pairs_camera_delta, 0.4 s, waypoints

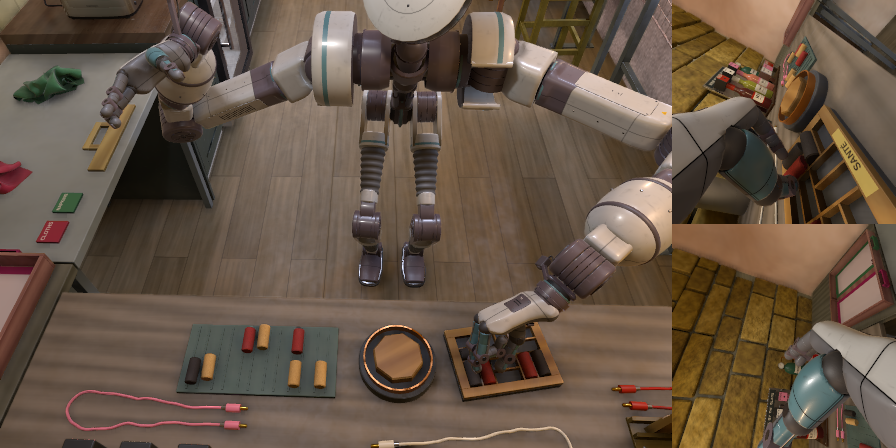R -346 -233 873, 28 64 -72, -88 47 8, 119, tips 21 -14 152, 30 130 154, 6 130 155. L 300 273 950, -12 92 36, 97 4 23, 16, tips 22 -33 153, 23 -82 156, 9 -56 83. Base. Camera 981, -4 -62 -78

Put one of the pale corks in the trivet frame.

R: position x=+0 y=+0 z=+0 | L: position x=-15 y=-20 z=-21 rotation rx=+0.9 ry=-2.1 rz=-1.0 grip=-3 thumb thumb_x=-1 thumb_y=-1 thumb_z=+0 index index_x=+0 index_y=+0 index_z=-1 middle middle_x=+0 middle_y=+2 middle_z=+8 | base forward=+0 left=+0 turn_left=+0.0
